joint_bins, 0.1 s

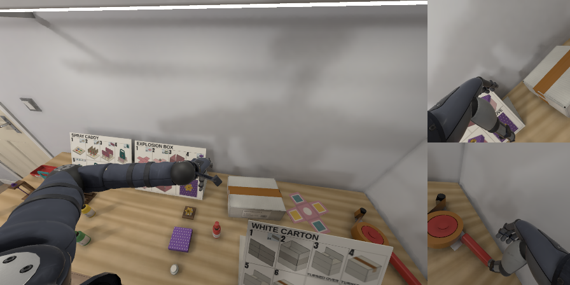R joints 57 87 -99 81 43 -29 91, 416 -674 931, 8 5 -100, 58 -81 0, 51, tips 15 14 124, 21 80 125, 5 79 125, -12 80 122, -28 82 109. L joints 58 52 -77 126 23 -75 74, 506 164 1058, 17 0 -99, -98 6 -17, 96, tips 15 12 123, 21 -106 124, 4 -106 126, -13 -107 122, -28 -105 102. Torso joints 847. Base. Camera 132 23 1570, 75 21 -63, 27 -96 0

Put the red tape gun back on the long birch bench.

133 136 135 139 135 118 119 139 128 127 128 129 129 128 128 130 128 128 130 128 128 130 128 128 128 128 128 128 128 128 255 128 128 128 128 128 128 128 128 128 128 128 128 128 128 128 128 128 128 128
